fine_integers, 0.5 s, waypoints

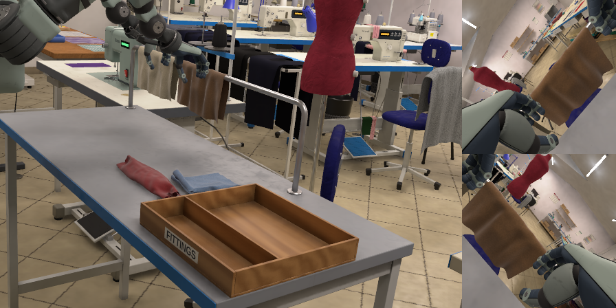R 593 -95 1053, 29 1 -96, 96 2 29, 34, tips 13 16 105, 18 63 106, 3 63 106, -11 63 102. L 594 92 1054, 23 -1 -97, -97 2 -23, 35, tips 12 -16 104, 18 -63 105, 3 -63 105, -10 -64 102. Base. Camera -321 -1483 1354, 59 75 -30, 80 -59 9
59334,-9493,105315,20457,20860,3087,3406,1251,1618,10460,1780,6310,10559,348,6259,10555,-1071,6347,10236,59415,9190,105420,-20746,21258,-2475,3457,1238,-1600,10422,1795,-6310,10513,345,-6323,10539,-1041,-6369,10216,0,0,0

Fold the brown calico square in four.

66578,-9417,109681,21404,21781,1537,3376,1305,1670,10461,1778,6317,10557,350,6264,10551,-1069,6359,10236,67067,9322,109109,-22549,23017,1336,3438,1257,-1651,10425,1792,-6317,10512,347,-6329,10535,-1037,-6292,10216,-4,-28,-1
